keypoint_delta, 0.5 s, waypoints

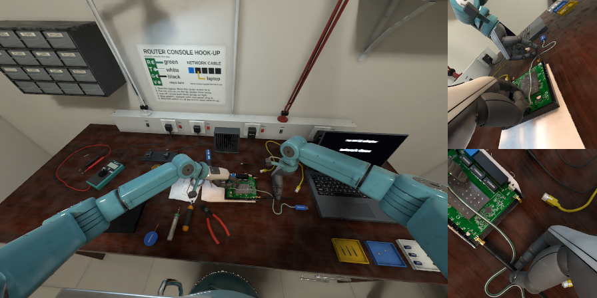R 219 572 277, -3 68 -73, 4 73 68, 0, tips 16 37 124, 17 57 126, 7 45 63. L -3 579 326, 14 99 4, -94 15 -30, 0, tips 33 -78 95, 29 -110 121, 5 -40 64. Base. Head 3 47. Camera 1343, 0 73 69, 100 0 0

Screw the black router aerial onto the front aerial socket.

R497464417508587646509562669t500495500i500504499m500499501 L500501500498501500498501500t501500500i499502501m500500500 B500500500 E499500
